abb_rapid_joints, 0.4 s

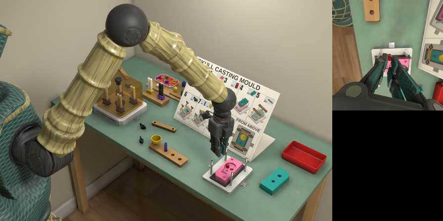R joints 164 24 -40 113 -10 -40 84, 494 -653 126, 0 1 -100, 86 -52 0, 11. Torso joints 536. Base. Camera -670 -1052 1230, 70 38 -60, 47 -88 0
MoveAbsJ [163.9,23.6,-39.5,113.3,-10.1,-39.8,84.3], vmax, fine, tool0;
g_MoveTo 10.9;
Set_torso [535.8];
Set_base [0.0,0.0,0.0];

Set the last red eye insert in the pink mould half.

MoveAbsJ [161.3,29.2,-40.6,107.2,-12.8,-39.8,79.4], vmax, fine, tool0;
g_MoveTo 7.2;
